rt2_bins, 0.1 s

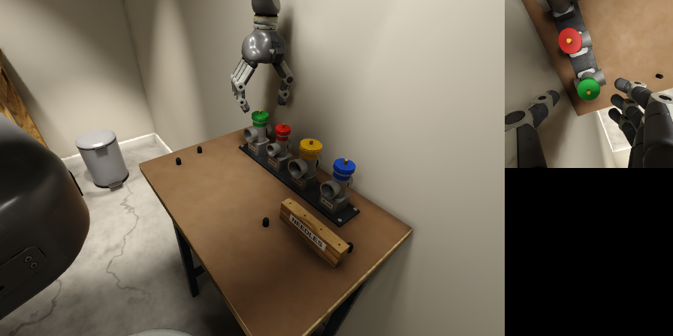R 691 92 180, -3 -1 -100, -77 63 2, 90, tips 0 -64 176, 30 51 178, 0 49 178, -30 49 178. Camera 118 -279 458, 65 45 -61, 58 -81 3

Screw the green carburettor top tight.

0 128 128 127 128 128 129 128 128 130 128 128 128 128 128 128 128 128 128 128
